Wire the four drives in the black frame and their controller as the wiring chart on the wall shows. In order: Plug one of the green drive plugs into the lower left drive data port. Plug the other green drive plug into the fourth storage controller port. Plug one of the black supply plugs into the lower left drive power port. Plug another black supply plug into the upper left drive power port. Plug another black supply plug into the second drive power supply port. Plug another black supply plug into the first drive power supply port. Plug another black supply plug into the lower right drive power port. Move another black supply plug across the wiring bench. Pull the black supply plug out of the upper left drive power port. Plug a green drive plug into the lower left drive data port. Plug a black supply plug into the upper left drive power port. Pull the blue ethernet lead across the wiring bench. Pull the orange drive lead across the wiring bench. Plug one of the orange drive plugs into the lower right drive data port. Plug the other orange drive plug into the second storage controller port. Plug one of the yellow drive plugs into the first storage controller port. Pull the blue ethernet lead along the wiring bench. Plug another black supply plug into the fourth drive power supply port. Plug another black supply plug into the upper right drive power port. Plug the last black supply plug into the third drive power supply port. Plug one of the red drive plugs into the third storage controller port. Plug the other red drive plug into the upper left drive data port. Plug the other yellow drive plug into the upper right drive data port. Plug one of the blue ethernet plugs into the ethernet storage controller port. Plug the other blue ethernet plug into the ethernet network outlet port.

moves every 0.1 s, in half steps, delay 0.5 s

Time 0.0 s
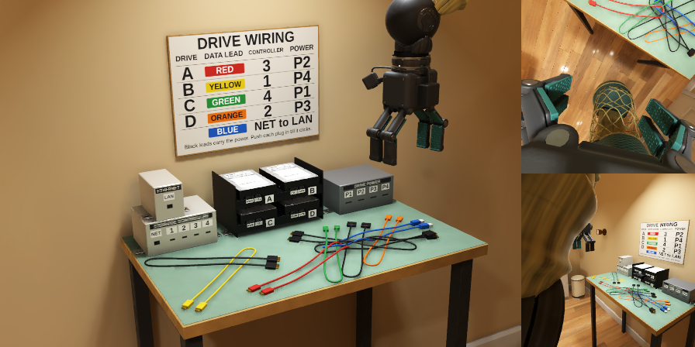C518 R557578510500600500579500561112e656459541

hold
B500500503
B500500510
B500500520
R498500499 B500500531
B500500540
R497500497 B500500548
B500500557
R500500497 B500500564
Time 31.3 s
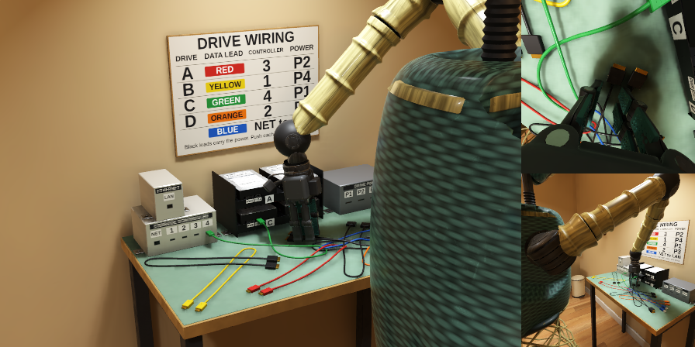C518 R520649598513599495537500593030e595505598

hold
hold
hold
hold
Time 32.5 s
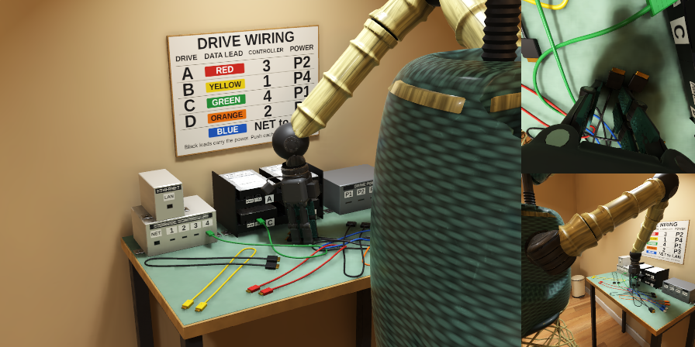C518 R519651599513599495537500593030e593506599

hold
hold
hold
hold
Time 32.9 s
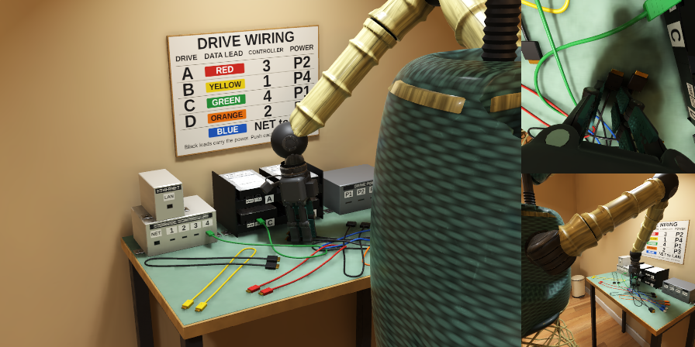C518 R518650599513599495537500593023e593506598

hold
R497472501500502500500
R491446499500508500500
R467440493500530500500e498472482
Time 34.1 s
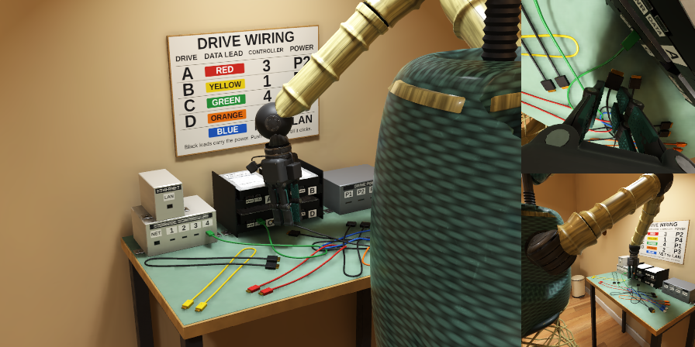C518 R507638597511599490567500574023e588500593

R496502502502502501500
hold
hold
hold
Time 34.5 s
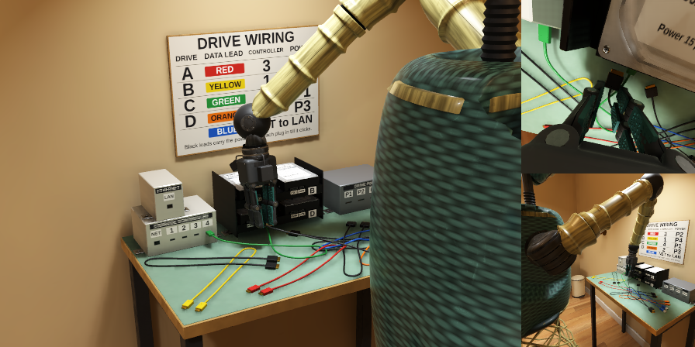C518 R494640598508599486589500546023e577502591

hold
hold
hold
R499498509
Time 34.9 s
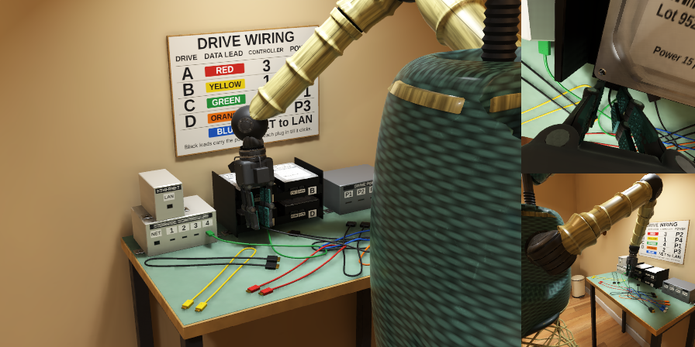C518 R492641599506599486590500543023e576503591

R499498516
R497502515
R496506509
R497506505e500512507
R498504503
R498502506
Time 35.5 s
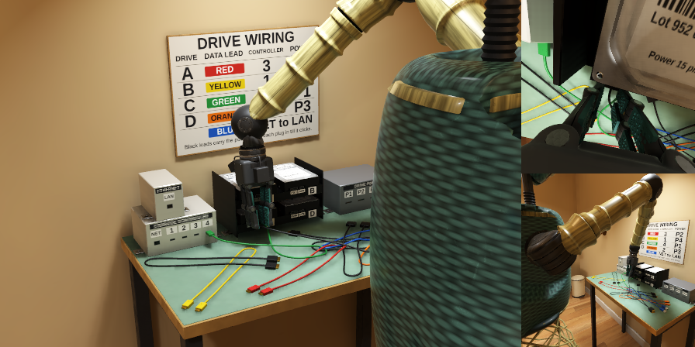C518 R492640600506599486590500543023e576503591

R497500508
R495500511
R491500513
R490500515
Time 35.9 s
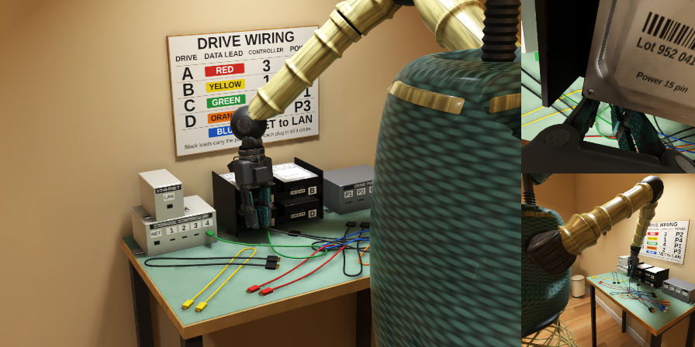C518 R492641602507599486590500543023e576505593

R491500518
R491500518
hold
hold
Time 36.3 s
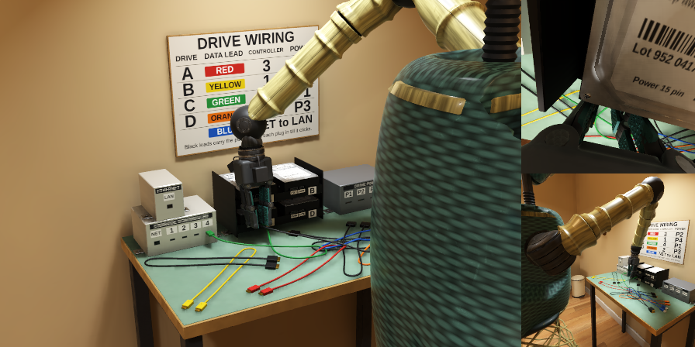C518 R492641603507599485590500543023e576506593

hold
R497500505
R502500497
R503500495
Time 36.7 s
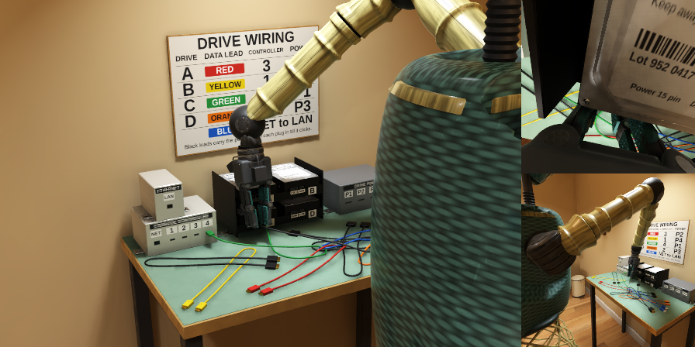C518 R491641603508598484590500543023e576507594

hold
hold
hold
R498500499
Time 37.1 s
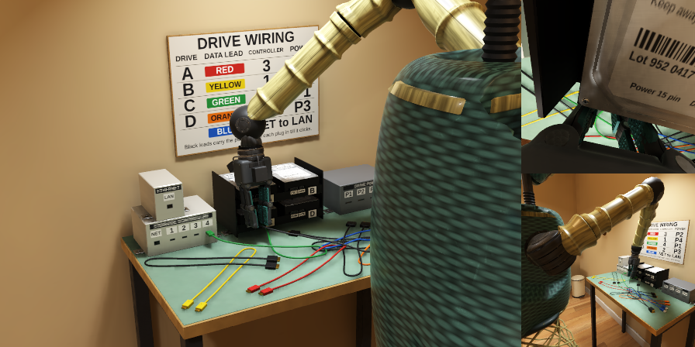C518 R491642603507599485590500543023e576507593

R497500498
hold
R499500502
R498500503
R497500505
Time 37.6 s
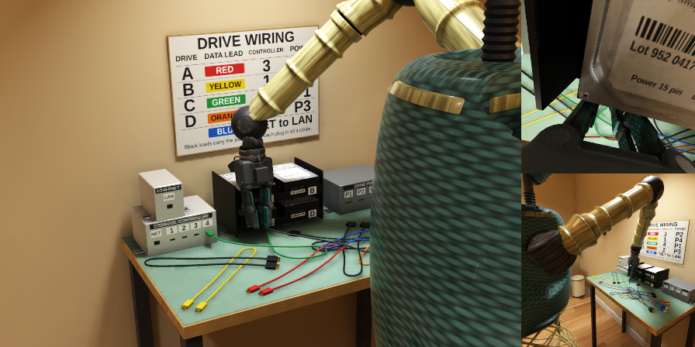C518 R492642603506599486590500543023e576505593

R497500505
R497500508500500500500
R496498509
R495498511
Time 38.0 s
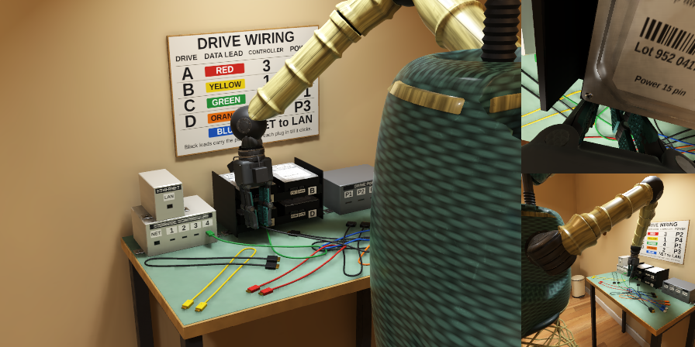C518 R491642603507599486590500543023e576505593

hold
hold
R498500503
R502502497
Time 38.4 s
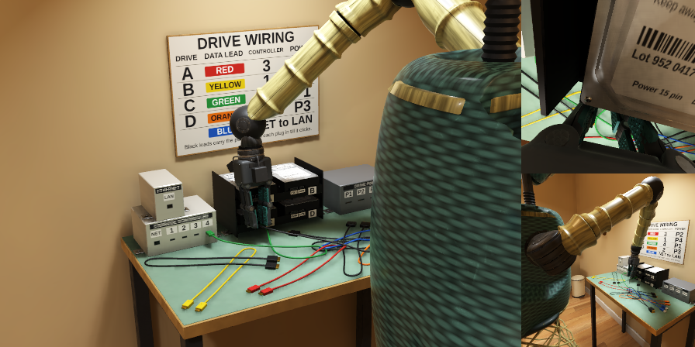C518 R491641603507599485590500543023e576506593

R502502494
R499500494
R497500498
R499500502
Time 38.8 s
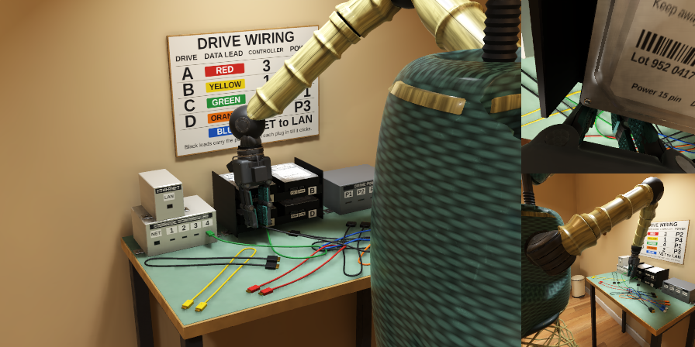C518 R491641603507598484590500543023e576506593

R498500503
R497500505
R497500508
R497500508
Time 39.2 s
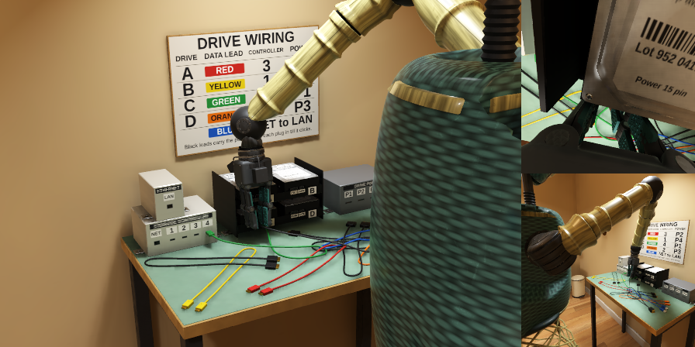C518 R491642603507599486590500543023e576505592

R496500509
R495500511
hold
R495500511
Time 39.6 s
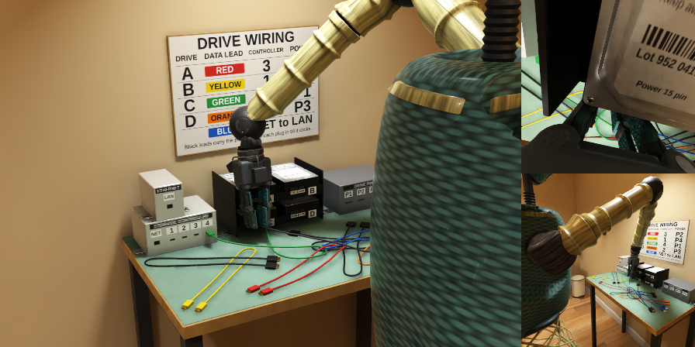C518 R491642603507599486590500543023e575505592

hold
hold
R499500502e504498501
R502500497
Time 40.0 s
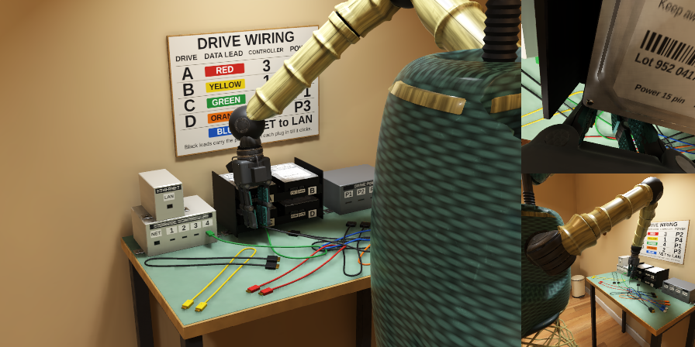C518 R491642603507599485590500543023e575506593

R503502495
hold
R501502498
R499502502
R499502504
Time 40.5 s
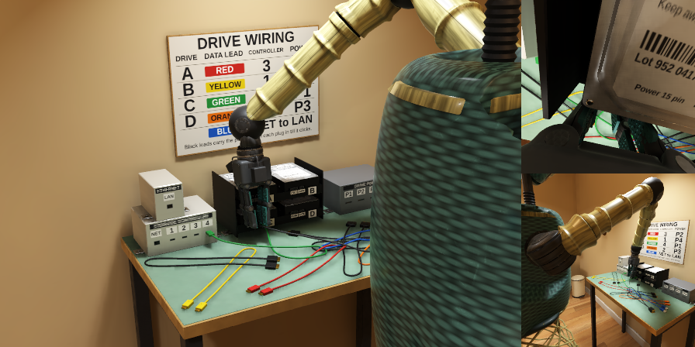C518 R491642603507599486590500543023e576506593

R498500506
R498500506
R497500508
R496500509
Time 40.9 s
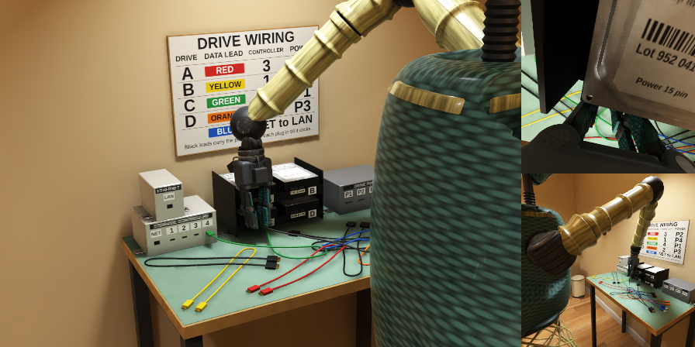C518 R491642603507599486590500543023e576506593

R496500509
R496500509
hold
hold
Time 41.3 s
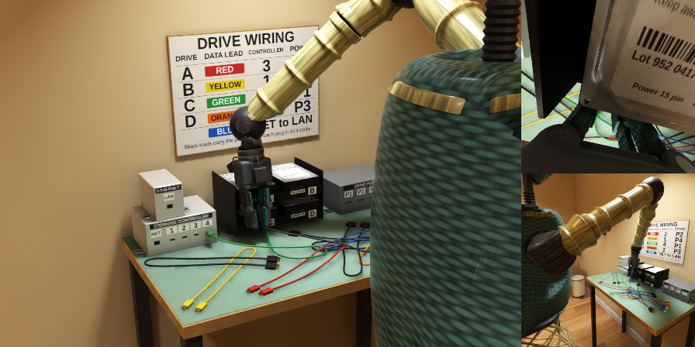C518 R491642603507599485590500543023e576506593

R496500509
R495498511
R494498513
R493498514
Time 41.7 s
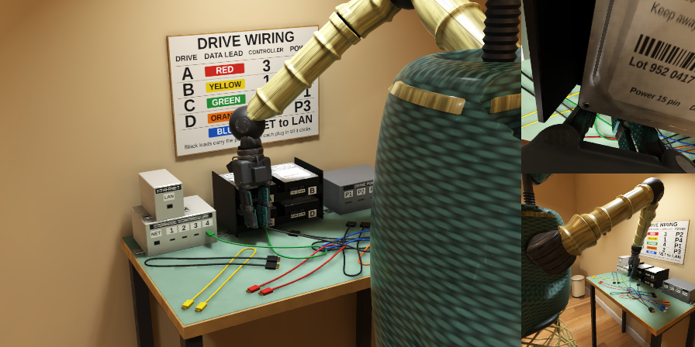C518 R491642604507599485590500543023e576507594

hold
R493500514
hold
R493500514
hold
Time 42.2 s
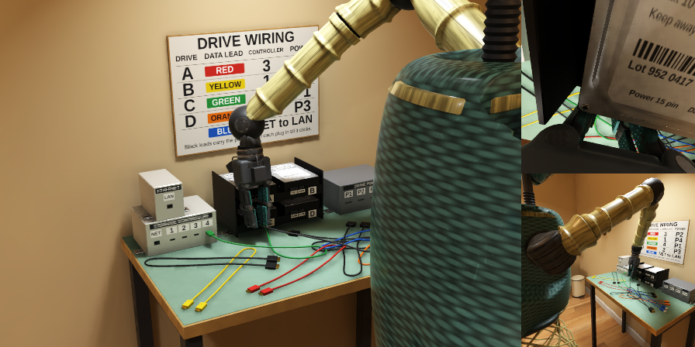C518 R491642604508598484590500543023e576507594

hold
hold
R498500503
R503500495
